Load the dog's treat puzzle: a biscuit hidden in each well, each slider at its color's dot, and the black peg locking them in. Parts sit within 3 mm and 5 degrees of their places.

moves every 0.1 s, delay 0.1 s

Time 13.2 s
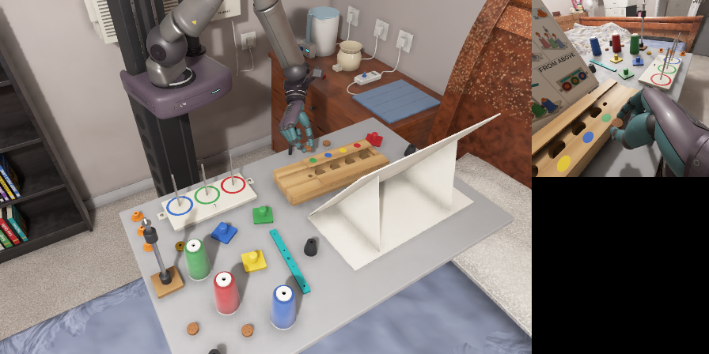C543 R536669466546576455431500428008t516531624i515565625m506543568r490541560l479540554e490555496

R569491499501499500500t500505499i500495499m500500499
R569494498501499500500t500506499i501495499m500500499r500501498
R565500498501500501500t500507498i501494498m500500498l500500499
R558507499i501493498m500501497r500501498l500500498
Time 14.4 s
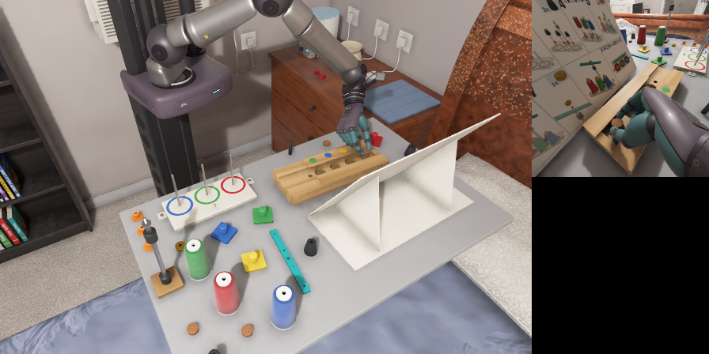C543 R573672465546578457431500427008t516532625i515564625m507544565r490542558l478541553e504574496

R499500500
R499502500
R500504501
R500506501
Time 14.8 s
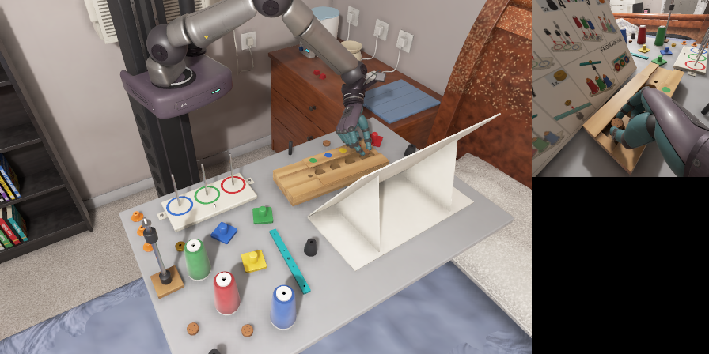C543 R573673465546578457431500427008t516531624i515564625m507544567r490542560l479541554e504575496

R500507501t500502499i500497499m500500501r500500501
R499505500t500501500i500499500m500500501r500500501
Rt500499500i500501500m500500499r500500499
Rt500497500i500503500m500500499r500500499
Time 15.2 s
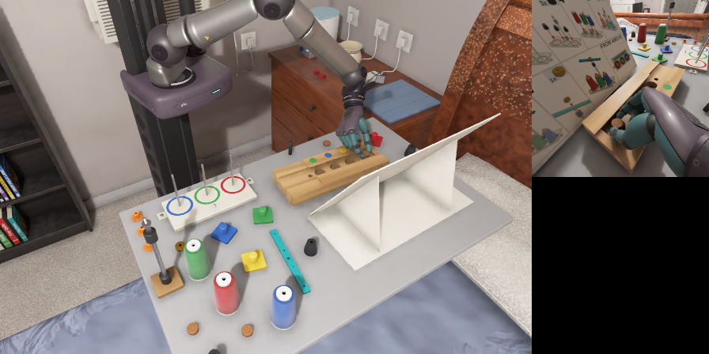C543 R573675465546578457431500427009t516531624i515565626m507544568r490542560l479541554e505576496

Rt500496500i500504500
hold
Rt500497500m500500502r500500502l500500502
Rt499498500m500501504r500498503l500498503
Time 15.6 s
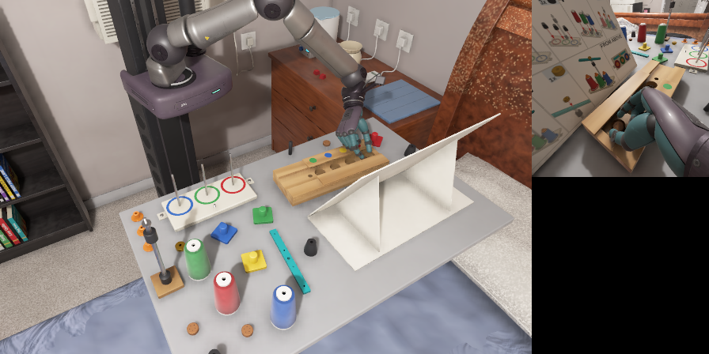C543 R573675465546578457431500427015t516527624i515569626m507544567r490542560l479541554e505576496

Rr500498503
Rm500500502r500499503l500499502
Rt499498500m500500502
hold
Rm500500502l501500501
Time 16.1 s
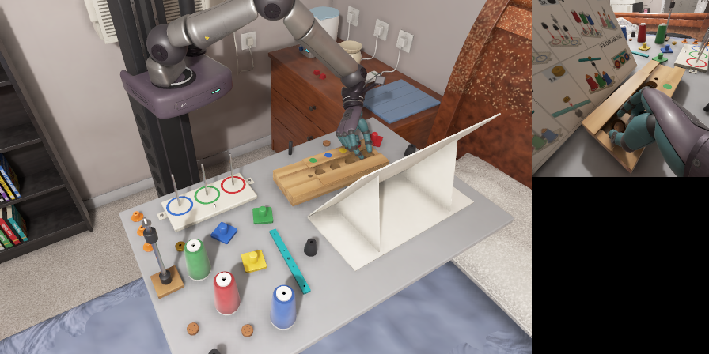C543 R573675465546578457431500427016t516526624i515569626m507544572r490540564l479539558e505576496

Rm500499501
hold
R498496501t499498501
R497491502
R491486508t499492501i500505500m499500501r500500501
R480483518l500500501
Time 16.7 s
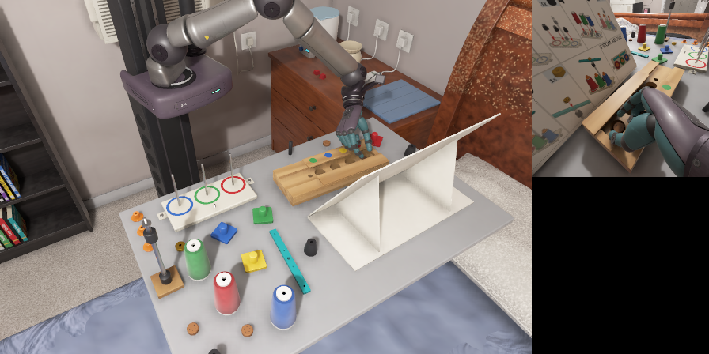C543 R573673465546578457431500427019t515523625i515570626m507543573r490540565l479539559e504575496

R467485529t500496500m500500501r500500501
R457490539t501500500i500501500m500500501
R452496545t501501499
R450501547
